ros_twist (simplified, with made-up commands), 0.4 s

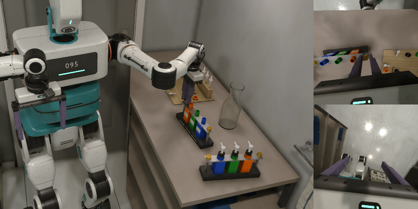R 333 -168 257, 0 0 -100, 0 -100 0, 128. L 193 522 109, 0 0 -100, -100 5 0, 27. Base. Camera 1310 -381 1088, -67 45 -58, 49 87 10

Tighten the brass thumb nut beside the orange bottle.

right_twist: {linear: {x: 0.000, y: 0.000, z: 0.000}, angular: {x: 0.00, y: 0.00, z: 0.00}}
right_gripper: {position: 0.128}
left_twist: {linear: {x: 0.000, y: 0.000, z: 0.000}, angular: {x: 0.00, y: 0.00, z: 0.01}}
left_gripper: {position: 0.013}
cmd_vel: {linear: {x: 0.000, y: 0.000}, angular: {z: 0.000}}
